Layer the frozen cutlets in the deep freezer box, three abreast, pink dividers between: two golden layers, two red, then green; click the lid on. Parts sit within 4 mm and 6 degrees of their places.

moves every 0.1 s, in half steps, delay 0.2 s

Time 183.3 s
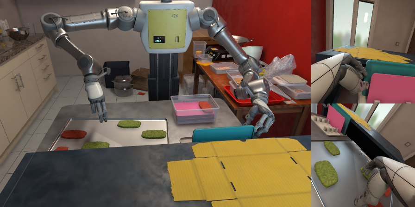C529 R435631458501600498533498406076t511505634i526597635m507597635r489543571e367547542 L589625419440565453462528588015t516465634i525434636m507434635r489456571e634609550

R404512469501532502500
R419514473500528500500
R446522483498520501500
R472530493498512501500
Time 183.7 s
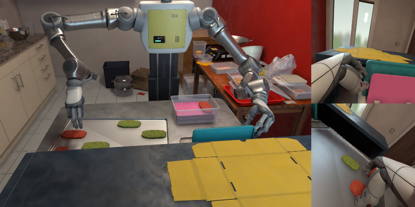C529 R413634451501600498508498400076t511505634i526597635m507597635r489543571e365547546 L588625419440565453462529588015t516465634i525434636m507434635r489456571e634609550

R490524498
R496514502
hold
R503500503
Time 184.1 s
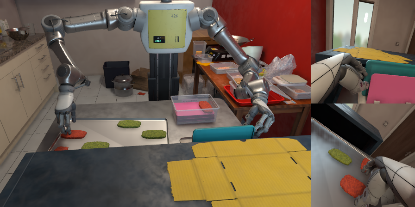C529 R405639449501600498497498400076t511505634i526597635m507597635r489543571e365551546 L588625419440565453462528588015t516465634i525434636m507434635r489456571e634609550

hold
hold
hold
hold
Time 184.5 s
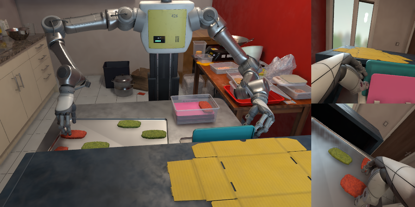C529 R405640449501600498498498400076t511505634i526597635m507597635r489543571e365552546 L588625419440565453462528588015t516465634i525434636m507434635r489456571e634609550

R503496503
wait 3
R505518502t500503500i500497500m500497500e506512489
R506536504501502502500t501504500i500495500m500495500
R505538502t501504500i500495500m500495500
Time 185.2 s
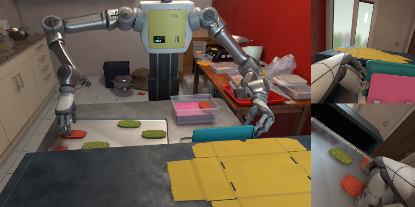C529 R405640449501600498498498400076t511505634i526597635m507597635r489543571e365551546 L588625419440565453462528588015t516465634i525434636m507434635r489456571e634609550

R503530503t501504500i500495500m500495500
R502520504t501504500i500495500m500495500
R501514502t501504500i500495500m500495500
R501506502t501504500i500495500m500495500
